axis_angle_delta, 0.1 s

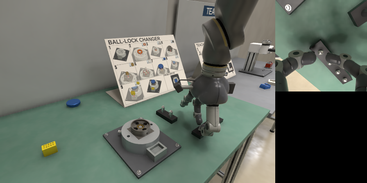R 514 -76 31, 0 0 -100, 91 -42 0, 17, tips 0 -22 158, 30 122 159, 0 19 161, -30 125 157. Base. Camera 232 264 337, 83 -35 -43, -39 -92 1

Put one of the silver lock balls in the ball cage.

position: 0.0 0.0 -0.8; rotation: 0.03 -0.02 1.00 0.5; thumb: 0.0 0.0 0.0; index: 0.0 0.3 -0.3; middle: 0.0 0.0 0.0; ring: 0.0 0.0 0.1
base: 0.0 0.0 0.0
